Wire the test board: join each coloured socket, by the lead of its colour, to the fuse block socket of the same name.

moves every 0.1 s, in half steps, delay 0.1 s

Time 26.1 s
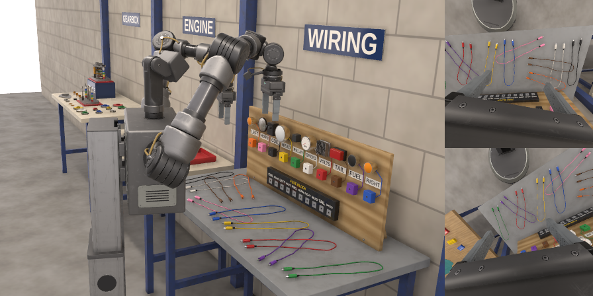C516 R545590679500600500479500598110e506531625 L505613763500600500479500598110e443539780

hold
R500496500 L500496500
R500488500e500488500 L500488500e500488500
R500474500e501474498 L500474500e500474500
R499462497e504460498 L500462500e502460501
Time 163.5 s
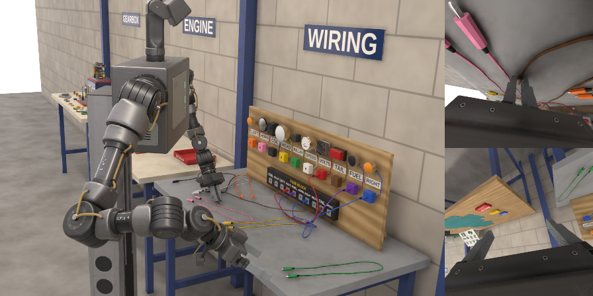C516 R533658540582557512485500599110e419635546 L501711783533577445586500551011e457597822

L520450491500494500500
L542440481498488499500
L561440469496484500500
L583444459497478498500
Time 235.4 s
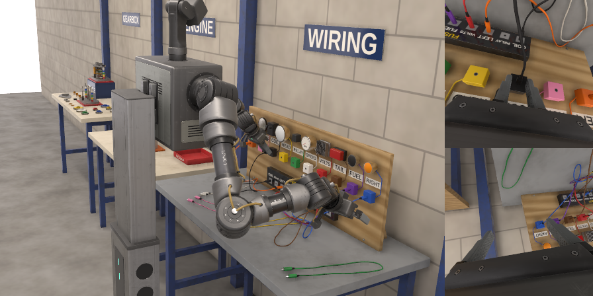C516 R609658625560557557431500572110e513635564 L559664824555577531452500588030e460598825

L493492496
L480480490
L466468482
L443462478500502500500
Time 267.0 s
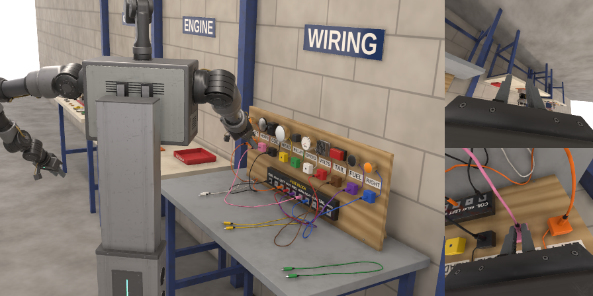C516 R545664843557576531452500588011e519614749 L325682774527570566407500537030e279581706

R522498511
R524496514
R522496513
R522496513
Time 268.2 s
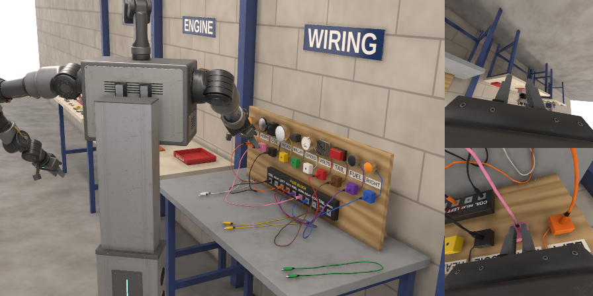C516 R547663844556578530452501588012e518611752 L325682774527570566407500537030e279581706

hold
hold
hold
R497502498 L498500499
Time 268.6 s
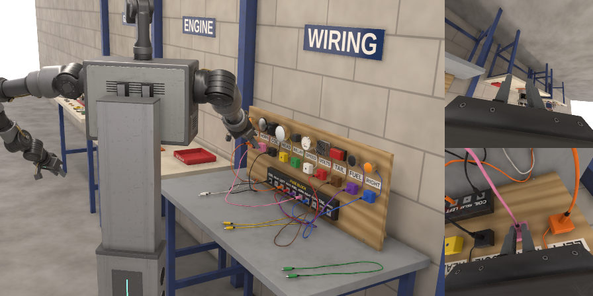C516 R547663844557576532452500588012e518613750 L326682774527571566407500538030e279581706

R497502498499500502518
hold
R498502496 L500500500
hold
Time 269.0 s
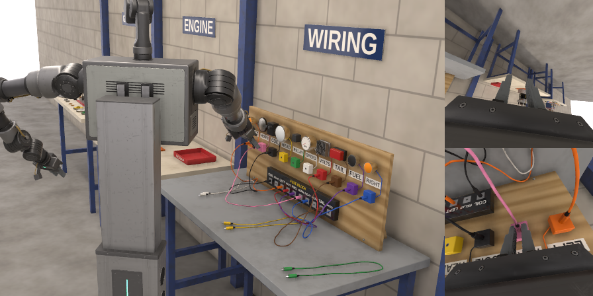C516 R547664844557576532452499588014e518613750 L325682774527570566407500538030e279581706

R500498500500500500500
hold
hold
hold
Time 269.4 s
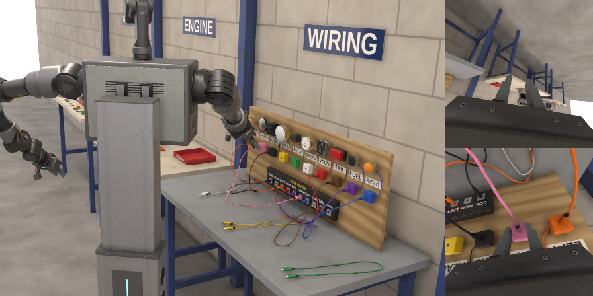C516 R546664844557576532452500587030e518613750 L325682774527570566407500537030e279581705

hold
R495494497
R490486494
R479476485
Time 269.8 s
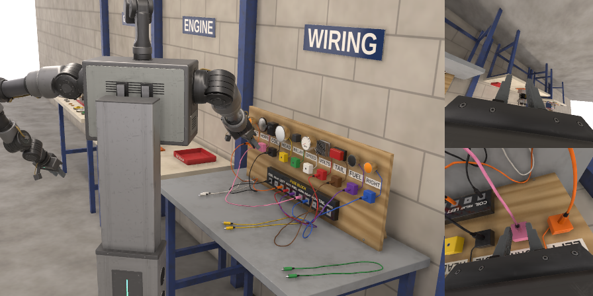C516 R546663844556576532452500587030e519613750 L325682774527570566407500537030e279581706

R466466475501498498500
R456462460502494497500
R456464446503488495500
R461474428507480492500
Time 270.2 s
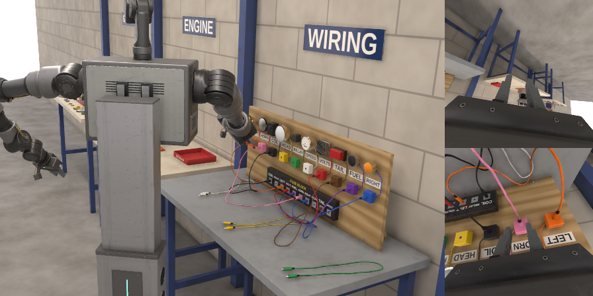C516 R539656838557575534449499586030e523618745 L325682774527571566407500538030e279581706

R475486417508472491500
R487496408509466489500
R495500406510462487500
R503504406512462488500
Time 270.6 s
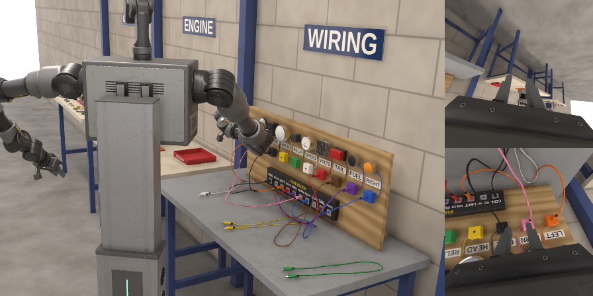C516 R534653822553569549433498575030e539625731 L325682774527570566407500538030e279581706

R508506409512462491500
R511506411511462493500
R515506413511460493500e597472393
R519508414513460494500e597456393
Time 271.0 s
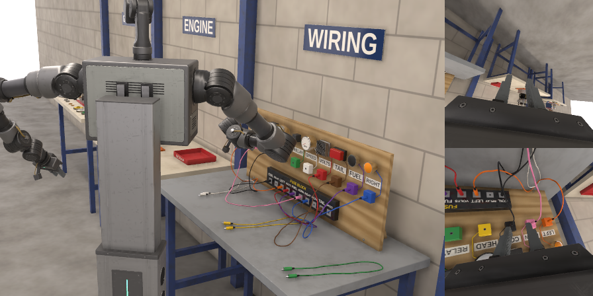C516 R535654804542561567416498555030e559625712 L325682774527570566407500538030e279581706

R522510413512460496500e590444396
R520512407511460497500
R518510408511460497500
R517512405510460499500
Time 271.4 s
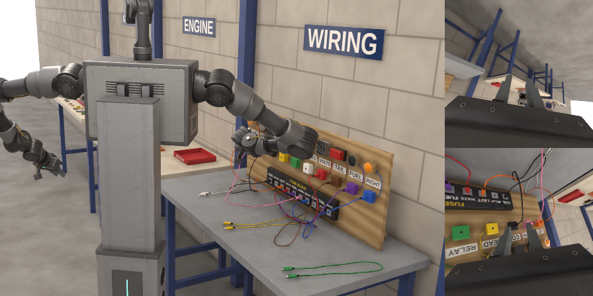C516 R539656787524554580405497530030e577615691 L325682774527570566407500538030e279581706

R515514404508460498500
R513516401508458498500
R511518399507458500500
R512518398506458501500
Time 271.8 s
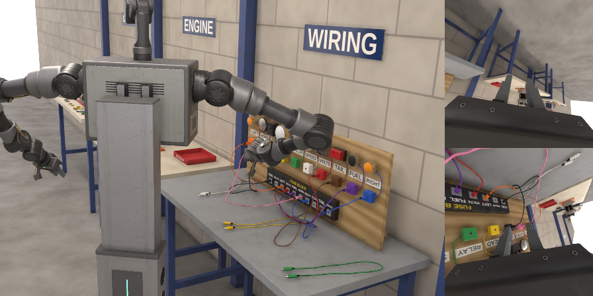C516 R542659768501549587400497503030e587600673 L325682774527570566407500538030e279581706

R512518398504458500500
R512520398504458500500
R512522398503458502500
R512524395502458501500
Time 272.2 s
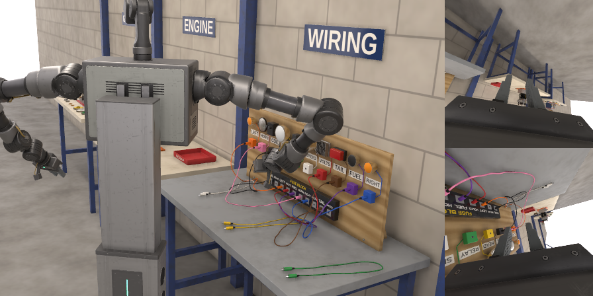C516 R544663747476547585403497475030e592584663 L325682774527570566407500538030e279581706

R514524392500458500500
R514526392500458500500
R514526392500458500500
R515528390498458499500
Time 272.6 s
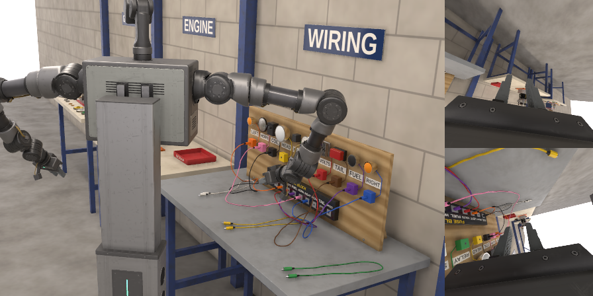C516 R547668726453546575414498449030e593575660 L325682774527570566407500538030e279581706

R515530390497460498500
R515532390495460497500
R516532388495458497500
R517532389496458495500
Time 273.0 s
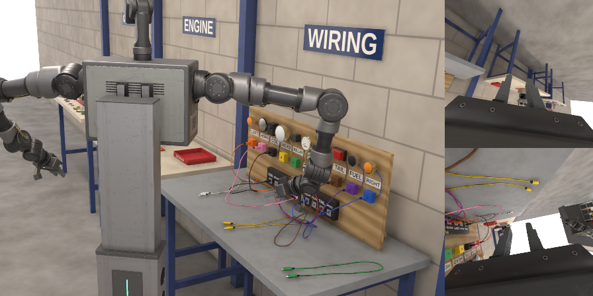C516 R550674704436549559432497427030e593573659 L325682774527570566407500538030e279581706

R517534389495460492500
R518536387493460491500
R518536387494460490500
R518536387496460488500
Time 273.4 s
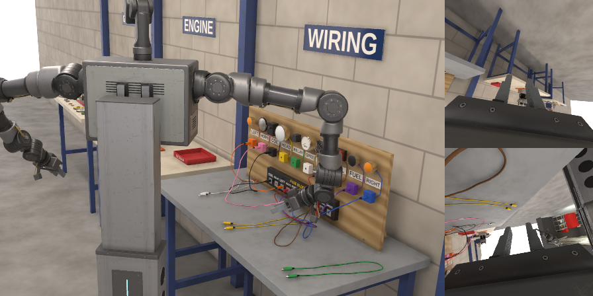C516 R554680682425554537454497411030e593574658 L325682774527570566407500538030e279581706

R517538389496460488500
R520540388497460486500
R522540390498460485500
R522540390499462483500
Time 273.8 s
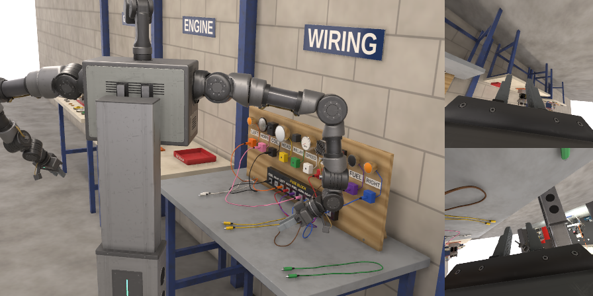C516 R557688660422561516479498402030e593577658 L325682774527570566407500538030e279581706

R520542388499462483500
R519542390500462481500
R520542393501462482500
R519538402501466482500
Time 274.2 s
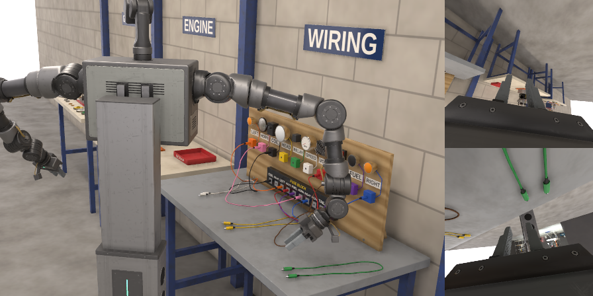C516 R561696638428570497504499400030e592581656 L325682774527570566407500538030e279581706

R517534417502472485500
R513524440503480488500e496518500
R508516463502486492500e497512505
R505508484e498506499
